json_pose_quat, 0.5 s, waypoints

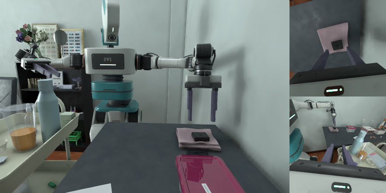R 341 -231 1000, 35 86 -37, 93 -37 0, 35. L 540 474 855, 21 -1 -98, 6 100 0, 76. Camera 1139 282 1072, -97 -5 -22, -5 100 1
{"right": {"position": [0.341, -0.231, 1.000], "rotation": [0.312, -0.686, -0.465, -0.465], "gripper": 0.035}, "left": {"position": [0.540, 0.474, 0.855], "rotation": [0.106, 0.031, 0.994, -0.001], "gripper": 0.076}}

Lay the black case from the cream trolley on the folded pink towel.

{"left": {"position": [0.480, 0.473, 0.928], "rotation": [0.105, 0.029, 0.994, -0.003]}}
